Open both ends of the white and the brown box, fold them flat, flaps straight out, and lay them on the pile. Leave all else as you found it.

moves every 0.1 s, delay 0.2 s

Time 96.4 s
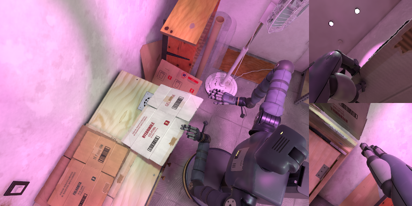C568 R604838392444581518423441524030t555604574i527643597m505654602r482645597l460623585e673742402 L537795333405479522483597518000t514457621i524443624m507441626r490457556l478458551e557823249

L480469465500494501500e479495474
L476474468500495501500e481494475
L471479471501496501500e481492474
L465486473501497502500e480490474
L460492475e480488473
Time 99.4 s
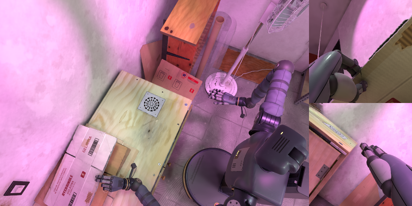C568 R604838392444581518423441524030t555604574i527643597m505654602r482645597l460623585e673742402 L421790262401503511504600505000t517458622i523443624m506443624r490457556l478458551e522793202

L511528495492500485500t504485494i499508497
L509528496493500486500
L507528497493500486500t503488495i499505498m499509495
L505525497494500487500t501495499i499502500m500503499
L504524498495500489500t499500500i500499500m500498501
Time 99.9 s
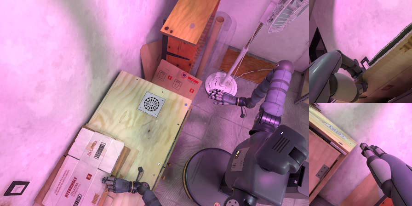C568 R604838392444581518423441524030t555604574i527643597m505654602r482645597l460623585e673742402 L427808259405531509531595492000t517459623i523444624m506445623r490457556l478458551e526792192

L503522498495500490500t500501499i500498500m500496501
L504519498496500492500t500497499i500500499m500499501
L509512496497500495500t500498499i500499500m500499500
L515504493t499505500i500494500m500494500r500500501l500500501
L518499491t499510501i500490501m500492501r500502504l500502504
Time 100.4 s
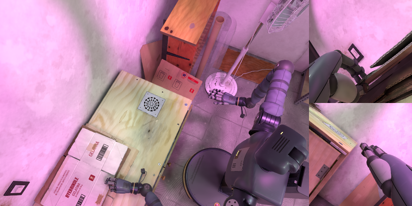C568 R604838392444581518423441524030t555604574i527643597m505654602r482645597l460623585e673742402 L429820258413549505547586483005t517462623i523442624m506442624r490457556l478458551e528792189

L519498490t498513501i500491501m500492501r500501503l500501503
L520494490t498511501i501496501r500502506l501501504e505490483
L521488490t498509500i501498500m500496500r500500504
L524482490t500507500i500494500m500492500r500500504l501502504
L528477490t500501500i500496500m500495500r500500502
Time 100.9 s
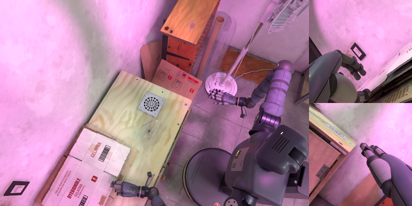C568 R604838392444581518423441524030t555604574i527643597m505654602r482645597l460623585e673742402 L440818253413549505548586483028t515476624i524432625m506434625r490459561l478460555e531789181

L532473494t501507500i500489500m500489500r500500502l501501503
L535473499t500515500i500484500m500483500r500500502l500500502
L538473502t500515500i500485500r500500502
L539474503i500491500r500501501
L539474504
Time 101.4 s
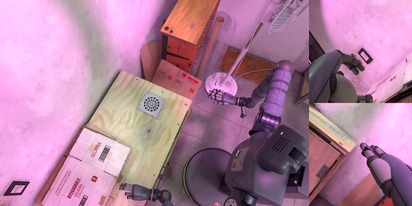C568 R604838392444581518423441524030t555604574i527643597m505654602r482645597l460623585e673742402 L457805250413550505548586483058t515489624i524416625m506416625r490459565l479461559e536780170

L536476504
L522485502
L507495501
hold
hold
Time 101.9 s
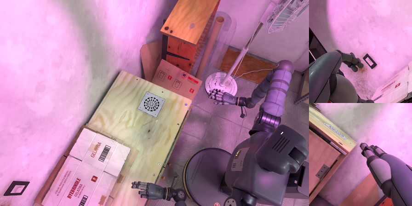C568 R604838392444581518423441524030t555604574i527643597m505654602r482645597l460623585e673742402 L474794251413549505548586483069t515496624i524411625m506411625r490460566l478461559e538775166

hold
hold
hold
hold
hold
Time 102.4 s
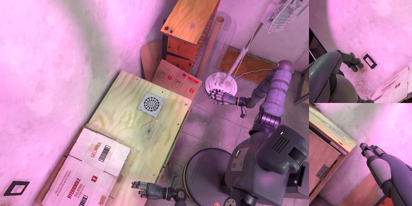C568 R604838392444581518423441524030t555604574i527643597m505654602r482645597l460623585e673742402 L474794251413549505548586483069t515496624i524411625m506411625r490460566l478461559e538775166

hold
hold
hold
hold
hold
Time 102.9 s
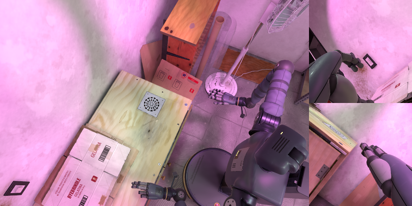C568 R604838392444581518423441524030t555604574i527643597m504654602r482645597l460623585e673742402 L474794251413549505548586483069t515496624i524411625m506411625r490460566l478461559e538775166

done
